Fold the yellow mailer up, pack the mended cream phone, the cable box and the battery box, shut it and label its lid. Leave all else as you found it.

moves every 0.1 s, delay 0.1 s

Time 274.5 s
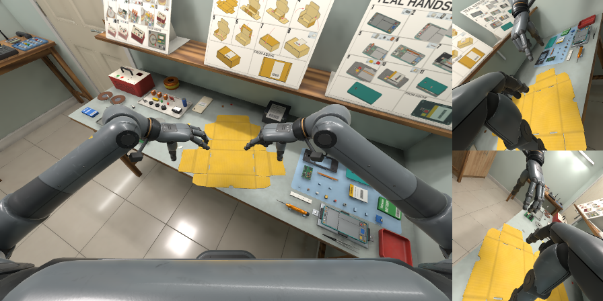C555 R532618331484598507410482539070t517487622i529603624m506544575r487540568e616589251 L470617332516598506408517465096t517512622i529395624m506394625r482394621e384590254 E500554

R492524509500517500500t500514501i499487497 L520518523499504503500i499508501m500511500r501511500
R491526510500518500500t500510500i499490491 L522519524499504503500t500494500i499506500m500505500r500505500
R491527509500518499500t500508495i499489486 L522518523500505502500t500497499m500502500r500502500
R490527506500518499500t500511487i500494491 L521517522500505502500t500495501i500503501m500502500
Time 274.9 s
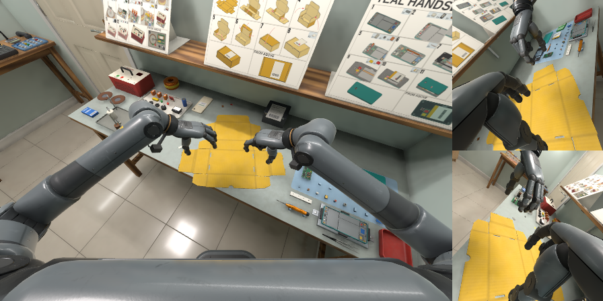C555 R528628335486599510422483560045t517502624i527584619m506544575r487541567e611596248 L478625342513599504405513470080t517501624i528405625m506405625r483405621e391593266 E500554

R488526503501518500500t500512484i500496493 L520517522500504503500t500499500i500501500m500501500
R488526500501518500500t500510494i500497499 L520517522500504503500
R488525498501518499500t500496503i500500499 L521518523500505502500
R488524496500518499500t500500498i500499499 L521518523500505502500
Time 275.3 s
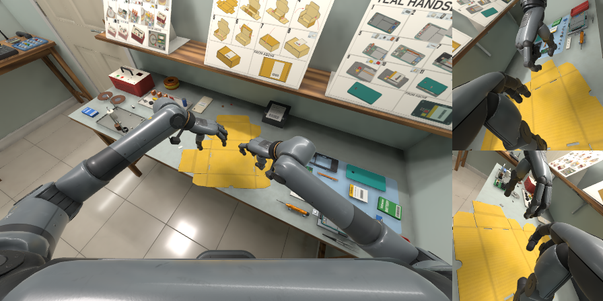C555 R524640337489599513441483579029t517515611i527577610m506544575r487541567e601608244 L487633352509600502403509477076t517500624i528407625m506406625r483406621e402596278 E500554

R488523493500518499500t501508496i500493498m500500498r500500499 L520517523501504503500
R488521490501518499500t500499497i500500499m500500499r500499500 L520517523501504503500
R488518488501518500500t500500497m500500501 L520518522500505503500
R490516486500518500500i500504500r500500501 L520518522500505503500
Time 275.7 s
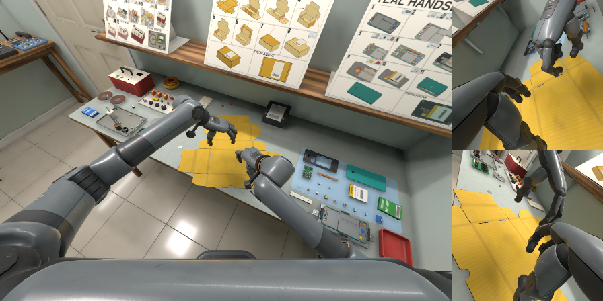C555 R519649334494599515465484592026t518516610i527575609m506544574r487540566e586618235 L496641362505600501401505484077t517500624i528407625m506406625r483406621e415595289 E500554

R492514485500517499500i500501500m500500501 L521517523500504502500
R493512484500517499500 L521517523500504502500
R495510484500518500500 L520517524501504503500
R497508483500518499500 L520517523501504503500
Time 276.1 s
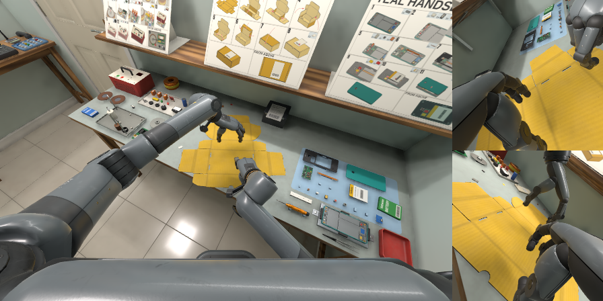C555 R516655327498599515491485598029t518516608i527577609m506544575r487540567e572622224 L505649372501600500400501491077t517500624i528407625m506406625r483406621e432592298 E500554

R499504488500512499500 L514512516500503502500
R500502495
L500500502501500500500
R499500500 L499500500
